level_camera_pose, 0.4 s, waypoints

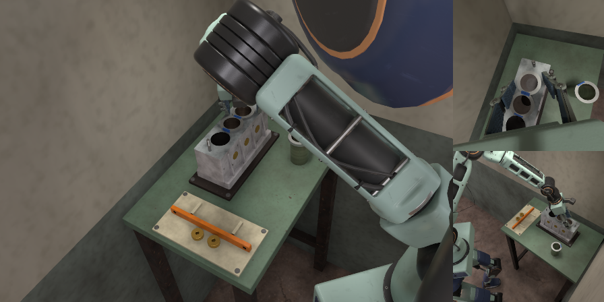R -27 694 844, 1 87 49, 100 1 -4, 69. Base. Camera 1643, -7 71 70, 99 10 0
R493673461501587549600501496069 B500500500

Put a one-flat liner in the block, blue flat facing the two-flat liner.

R493672461501587549600501497069
